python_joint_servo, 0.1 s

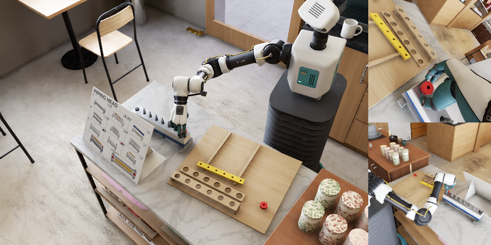R joints 23 62 107 70 -77 -4, 502 -431 924, 0 0 -100, 93 36 0, 40, tips 15 19 125, 24 74 126, 6 74 125, -10 40 65, -22 39 59. Torso joints 264. Base. Camera 1431 194 2160, -57 -38 -73, -50 86 -6
arm.servo_j([0.400, 1.076, 1.871, 1.222, -1.351, -0.079])
arm.gripper.move(0.040)
arm.move_thumb(0.015, 0.019, 0.125)
arm.move_index(0.024, 0.074, 0.126)
arm.move_middle(0.006, 0.074, 0.125)
arm.move_ring(-0.010, 0.040, 0.065)
arm.move_little(-0.022, 0.039, 0.059)
torso.move(0.264)
base.move(0.000, 0.000, 0.000)

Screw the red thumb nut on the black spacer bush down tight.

arm.servo_j([0.399, 1.082, 1.869, 1.237, -1.346, -0.081])
arm.gripper.move(0.036)
arm.move_thumb(0.015, 0.023, 0.125)
arm.move_index(0.024, 0.071, 0.126)
arm.move_middle(0.006, 0.072, 0.125)
arm.move_ring(-0.010, 0.040, 0.066)
arm.move_little(-0.022, 0.039, 0.058)
